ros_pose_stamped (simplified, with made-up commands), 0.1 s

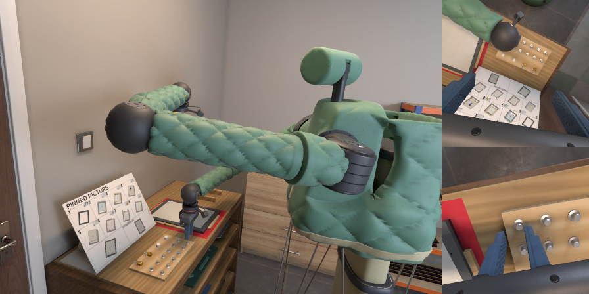R 589 -145 69, 1 -2 -100, 16 99 -2, 27. L 635 -96 510, 0 0 -100, 0 100 0, 110. Base. Camera 317 983 794, 13 -96 -25, -99 -15 6
right_pose: {position: {x: 0.5888, y: -0.1447, z: 0.0692}, orientation: {x: 0.079, y: 0.997, z: -0.010, w: 0.005}}
right_gripper: {position: 0.0271}
left_pose: {position: {x: 0.6345, y: -0.0961, z: 0.5102}, orientation: {x: 0.000, y: -1.000, z: -0.001, w: 0.001}}
left_gripper: {position: 0.1100}
base: {forward: 0.0000, left: 0.0000, turn_left: 0.000}

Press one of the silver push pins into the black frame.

right_pose: {position: {x: 0.5901, y: -0.1398, z: 0.0681}, orientation: {x: 0.095, y: 0.995, z: 0.000, w: 0.002}}
left_pose: {position: {x: 0.6336, y: -0.0971, z: 0.5106}, orientation: {x: 0.000, y: -1.000, z: -0.001, w: 0.001}}
base: {forward: -0.0001, left: 0.0000, turn_left: 0.001}
